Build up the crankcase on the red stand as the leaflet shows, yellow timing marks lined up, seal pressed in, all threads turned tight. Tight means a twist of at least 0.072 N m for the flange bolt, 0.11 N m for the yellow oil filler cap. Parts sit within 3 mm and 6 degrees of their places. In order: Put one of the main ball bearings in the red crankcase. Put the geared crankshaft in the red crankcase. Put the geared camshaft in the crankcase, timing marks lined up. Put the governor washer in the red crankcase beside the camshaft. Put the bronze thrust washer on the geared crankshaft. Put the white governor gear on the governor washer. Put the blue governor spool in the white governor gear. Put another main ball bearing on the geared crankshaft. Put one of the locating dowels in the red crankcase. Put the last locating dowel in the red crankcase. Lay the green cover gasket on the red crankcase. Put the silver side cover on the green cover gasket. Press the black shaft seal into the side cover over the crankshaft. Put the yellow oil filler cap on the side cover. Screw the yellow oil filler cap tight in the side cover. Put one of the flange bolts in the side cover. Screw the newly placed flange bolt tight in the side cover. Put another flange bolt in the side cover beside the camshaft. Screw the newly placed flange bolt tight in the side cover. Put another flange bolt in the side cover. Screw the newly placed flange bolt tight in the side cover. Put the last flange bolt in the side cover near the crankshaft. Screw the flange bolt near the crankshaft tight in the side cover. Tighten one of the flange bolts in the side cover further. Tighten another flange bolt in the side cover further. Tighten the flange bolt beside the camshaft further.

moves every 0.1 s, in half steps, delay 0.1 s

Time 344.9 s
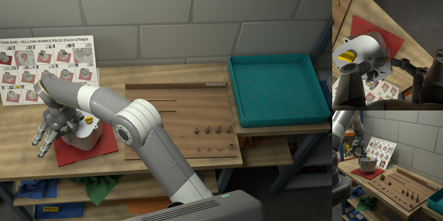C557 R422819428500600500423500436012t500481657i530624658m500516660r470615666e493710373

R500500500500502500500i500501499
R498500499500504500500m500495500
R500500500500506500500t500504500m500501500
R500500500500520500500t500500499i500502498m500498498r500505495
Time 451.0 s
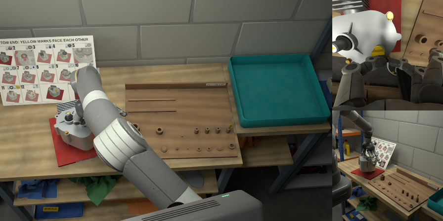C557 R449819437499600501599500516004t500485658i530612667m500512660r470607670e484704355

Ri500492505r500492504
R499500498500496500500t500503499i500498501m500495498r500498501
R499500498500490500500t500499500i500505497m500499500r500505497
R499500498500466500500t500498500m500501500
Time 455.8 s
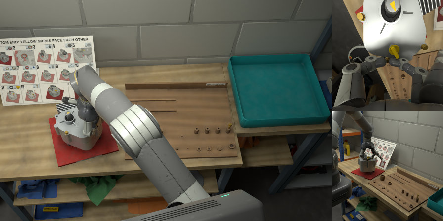C557 R448819436500600500527500596005t500485659i530625657m500513661r470622659e493701363

R502502501500564500500t500502497i500496503m500495496r500499501
R501502498500588500500i500494505r500497502
R501502498500596500500t500504498i500493505m500495498r500496503e468512473
R501500498500596500500i500492506m500494498r500496503
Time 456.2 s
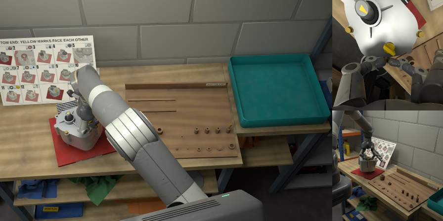C557 R448819437500600500571500570004t500485657i530620661m500512660r470620661e488702359

R499500496500594500500t500505498i500492506m500493497r500492506
R499502498500572500500i500492505r500492506
R499502498500534500500i500492505m500491496r500492505
Rt500505497i500492505m500491495r500492505
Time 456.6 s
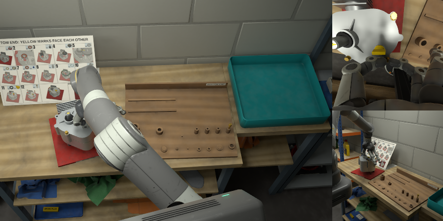C557 R449819437500600500599500517004t500485658i530610668m500512660r470612667e483705355

Ri500492505r500492505
Ri500492505r500492505
R499500498500494500500t500503499i500498501m500495498r500498501
R499500498500490500500t500500501i500505497m500499500r500505497
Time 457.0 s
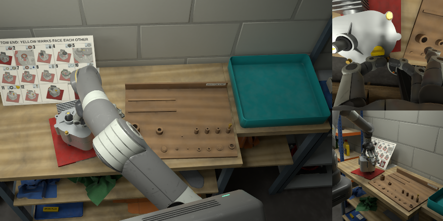C557 R449819437500600500599500516004t500485658i530601674m500512660r470602673e483705355

R499500498500466500500t500498500m500502500
R499500498500428500500t500497500m500503500
R498500499500404500500t500496500m500504500
R499500502500400500500
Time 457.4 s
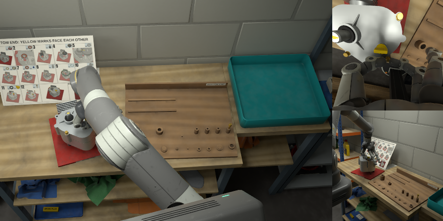C557 R448819436500600500586500552008t500484658i530606670m500515660r470608670e487702358

R499500502500400500500
R500500500500400500500i500509494r500508494
R500500500500422500500i500513491r500512491
R500500500500464500500i500513491r500513490
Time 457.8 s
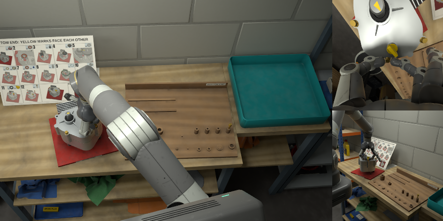C557 R448819436500600500526500596012t500481658i530611667m500517660r470612667e493700363

R500500500i500510493r500509493
Ri500506495r500506496
hold
Rt500505500i500502498m500494500r500501499
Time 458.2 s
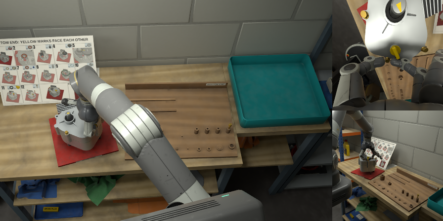C557 R448819436500600500518500598012t500481658i530622659m500517660r470624657e493700363

R502500501500502500500
R502500501500506500500t500505500m500494500
R500500500500508500500t500499499m500499499
R500500500500530500500t500501498i500502498m500496497r500502498
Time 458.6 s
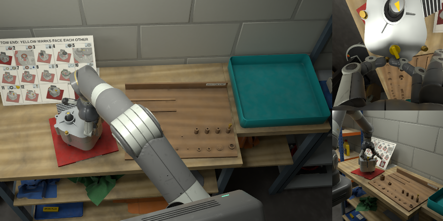C557 R448819436500600500521500598005t500485659i530622660m500513661r470622660e493700363

R500502500500568500500t500502498i500499500m500495497r500499500
R501500498500592500500i500498502r500498502
R501500498500600500500t500503499i500498502m500495498r500498502
R501502498500602500500i500498502m500494497r500498502
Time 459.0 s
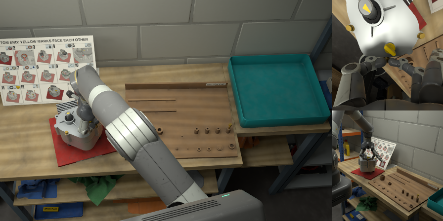C557 R448819437500600500568500573004t500485657i530617664m500512660r470617664e488702359

R501502498500602500500t500504498i500496503m500493496r500496503
R499502498500578500500i500495504m500492496r500495504e473514478
R499502498500534500500i500496503m500491496r500496503
R499502498500506500500i500497502r500497502
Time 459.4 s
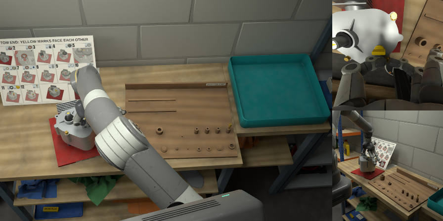C557 R449819437500600500599500517004t500485658i530612667m500512660r470612667e483705356

Rt500505497i500497502m500491495r500497502
hold
R497500497500496500500t500502499m500495498
R497500497500490500500t500499500i500501499m500499500r500501499
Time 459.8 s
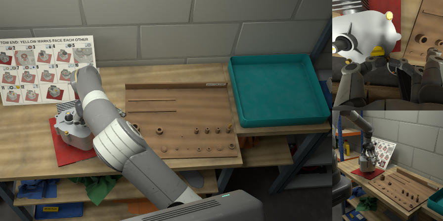C557 R449819437500600500599500517004t500485658i530609670m500512660r470609670e483705355

R499500498500466500500t500498500m500501500
R499500498500428500500t500497500m500503500
R498500499500404500500t500497500m500503500
R498500501500400500500
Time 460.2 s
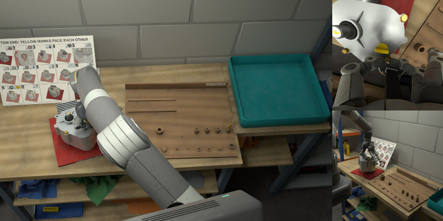C557 R448819436500600500580500560009t500483658i530610669m500515660r470610669e487702358

R499500502500400500500
R500500500500398500500i500507495m500501500r500507495
R500498500500422500500i500511492r500511492
R502498501500466500500i500511491r500511491
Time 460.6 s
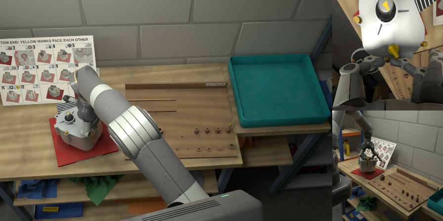C557 R448819436500600501521500598011t500482657i530616664m500516660r470616664e493700363

Ri500507494r500507494
R500502500500500500500i500505496r500505496
R500500500
hold
